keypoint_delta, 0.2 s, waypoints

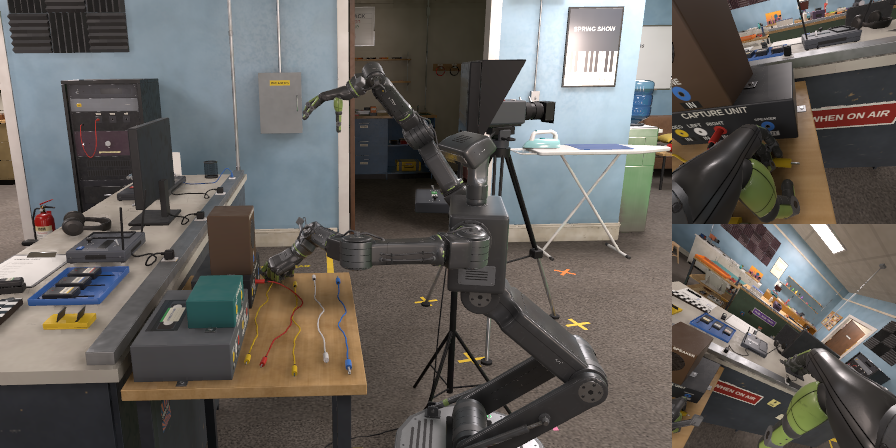R -47 172 1884, -34 94 6, -92 -34 18, 96, tips 15 -12 123, 21 106 124, 4 106 125, -13 107 122, -28 104 102. L -202 675 1786, -17 90 40, 93 1 37, 20, tips 17 -22 106, 17 -71 108, 7 -43 74, -10 -40 66, -21 -39 60. Base. Camera 1516, 0 26 96, 100 1 0

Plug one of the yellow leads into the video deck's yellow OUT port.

R500500500t500500500 L496501492521499505509499514t500500500i500500500m500500500r500500500l500500500
